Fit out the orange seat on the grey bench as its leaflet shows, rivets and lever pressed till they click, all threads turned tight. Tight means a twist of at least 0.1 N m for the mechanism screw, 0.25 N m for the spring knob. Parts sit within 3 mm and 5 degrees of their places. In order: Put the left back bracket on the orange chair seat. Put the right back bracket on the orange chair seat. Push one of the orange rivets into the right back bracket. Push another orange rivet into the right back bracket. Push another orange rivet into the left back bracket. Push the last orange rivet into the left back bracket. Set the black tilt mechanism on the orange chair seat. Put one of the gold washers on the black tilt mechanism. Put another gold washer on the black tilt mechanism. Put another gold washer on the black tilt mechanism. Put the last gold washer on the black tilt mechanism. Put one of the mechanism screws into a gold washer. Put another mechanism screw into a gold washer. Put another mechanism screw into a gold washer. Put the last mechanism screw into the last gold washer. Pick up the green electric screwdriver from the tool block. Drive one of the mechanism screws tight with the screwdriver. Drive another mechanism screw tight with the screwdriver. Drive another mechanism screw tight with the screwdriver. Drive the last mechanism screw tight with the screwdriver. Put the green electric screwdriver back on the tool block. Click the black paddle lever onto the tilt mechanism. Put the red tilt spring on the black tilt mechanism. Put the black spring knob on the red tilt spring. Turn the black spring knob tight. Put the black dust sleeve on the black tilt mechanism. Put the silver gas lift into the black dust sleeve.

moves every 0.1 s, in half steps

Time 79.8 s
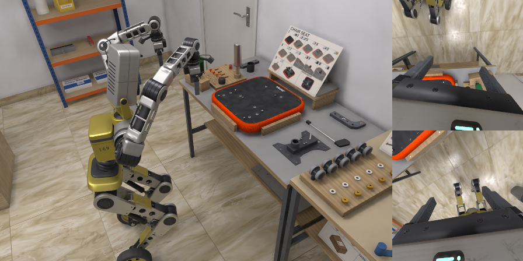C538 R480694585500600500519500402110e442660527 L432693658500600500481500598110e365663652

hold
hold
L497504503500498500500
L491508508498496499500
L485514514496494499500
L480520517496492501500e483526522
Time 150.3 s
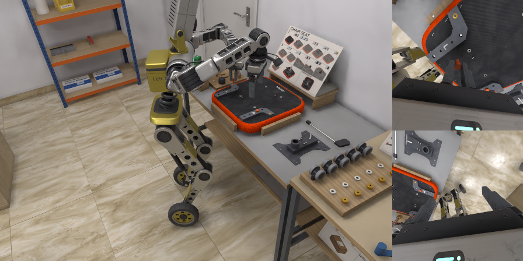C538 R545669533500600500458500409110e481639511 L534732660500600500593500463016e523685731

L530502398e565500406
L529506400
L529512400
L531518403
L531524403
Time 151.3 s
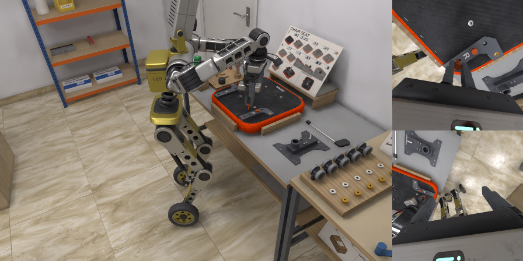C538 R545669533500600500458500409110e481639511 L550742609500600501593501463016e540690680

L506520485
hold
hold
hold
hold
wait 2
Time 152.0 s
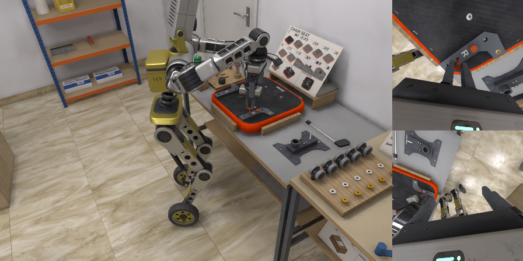C538 R545669533500600500458500409110e481639511 L550744607500600500593500463016e539691678

L501512498
L502522499
L500524500
L500522500
L500526500e499506496
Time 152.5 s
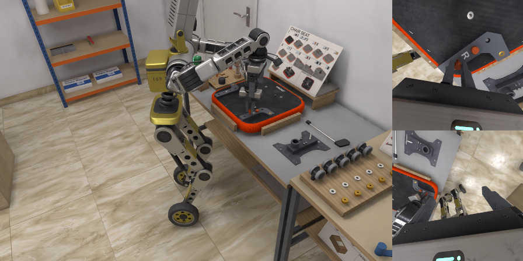C538 R545669533500600500458500409110e481639511 L551749607500600500593500463016e539693678

L500522500
L500520500
L500522500
L500522500
L500524500
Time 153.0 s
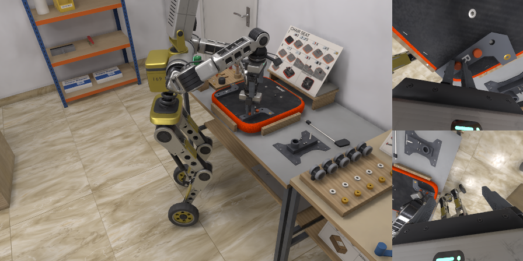C538 R545669533500600500458500409110e481639511 L551754607500600500593500463016e538695678

L500524500
hold
L501510498
L501498498
L501496498
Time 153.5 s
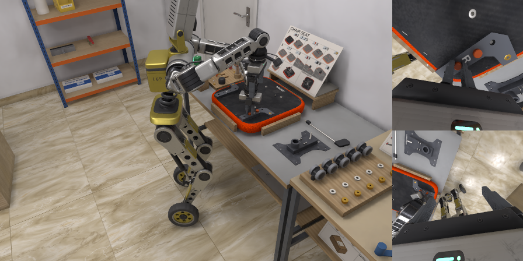C538 R545669533500600500458500409110e481640510 L550754607500600500593500463016e538695678

hold
L501498498
hold
hold
L500482500
L500468500
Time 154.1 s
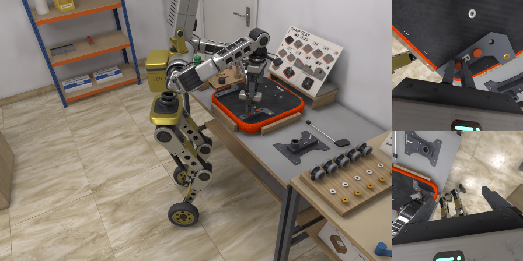C538 R545669533500600500458500409110e481639511 L550752606500600500593500463016e539694678

L502462501
L500464500
L500478500
hold
hold
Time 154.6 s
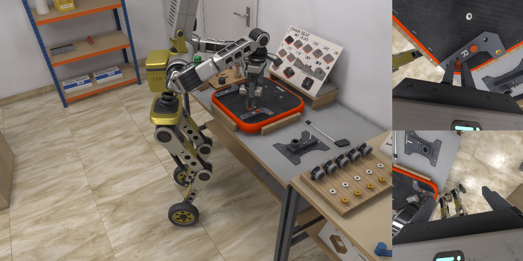C538 R545669533500600500458500409110e481639511 L551745607500600500593500463016e539691678

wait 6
L498500499
hold
hold
hold
L500510500502502501500
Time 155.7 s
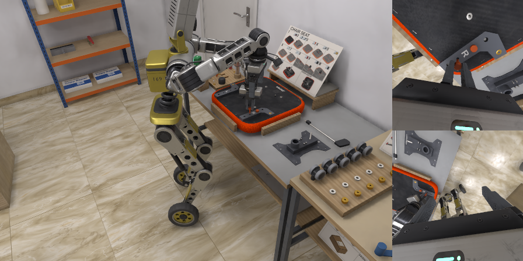C538 R545669533500600500458500409110e481639511 L550745606500600500593500463016e539691678

L500518500
L500520500
L500520500
L499520502
L500520500
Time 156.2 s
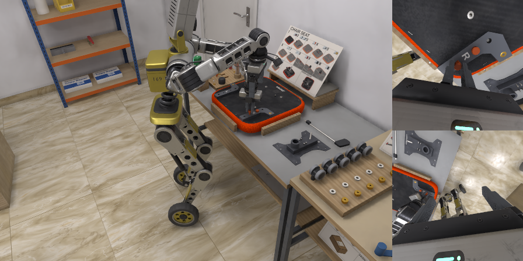C538 R545669533500600500458500409110e481639511 L550750607500600501593501462016e539694678

L500520500
L500518500
L500518500
L498520499
L498524499
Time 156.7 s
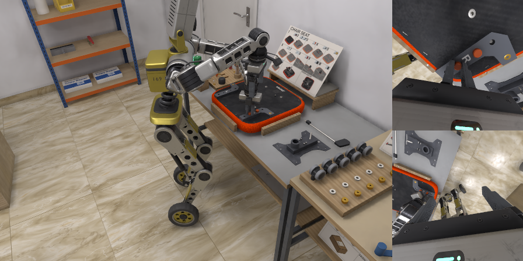C538 R545669533500600500458500409110e481639511 L550754607500600501593500462016e538696677

L498530499
L498530499
R503502497 L498528499
L498514499e501498498
L498498499
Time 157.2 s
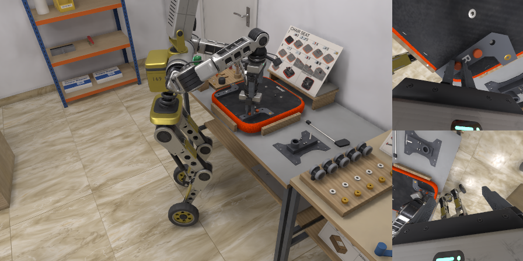C538 R544669533500600500458500409110e481639510 L550754607500600500593500463016e538695677

R502500501 L498496499
L498494499
hold
hold
R500500500 L498494499500502500514
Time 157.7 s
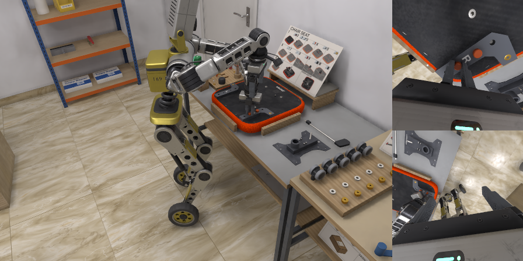C538 R545669533500600500458500409110e481639510 L550754607500600500593500462016e538695678

hold
hold
L502502501
L502498501
L498480506
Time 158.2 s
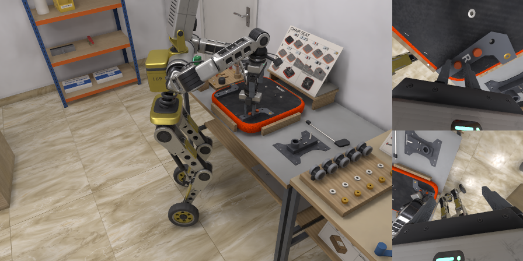C538 R545669533500600500458500409110e481639511 L550753607500600500592500462030e538694678

L495464517
L487466550
L476476581
L471484598
L470486602
